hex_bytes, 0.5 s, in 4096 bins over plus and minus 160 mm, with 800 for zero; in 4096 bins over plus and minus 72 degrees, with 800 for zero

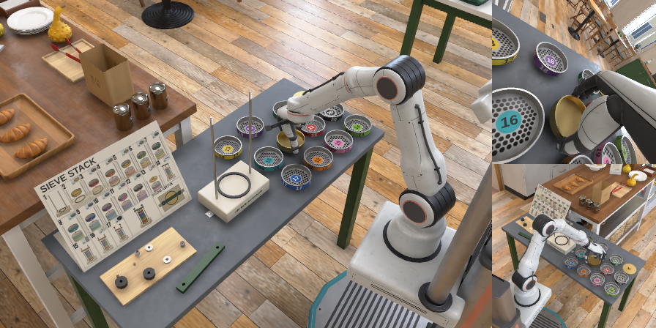R 162 1272 1367, 17 99 4, -23 0 97, 99, tips 22 5 177, 34 125 178, 9 126 178, -14 58 86, -30 58 77. Base. Camera 1303, 0 72 70, 100 0 0

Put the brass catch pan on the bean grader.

8B453C5067E87F578E6278008008008008008008008008007F68117C77F88107D6800800800
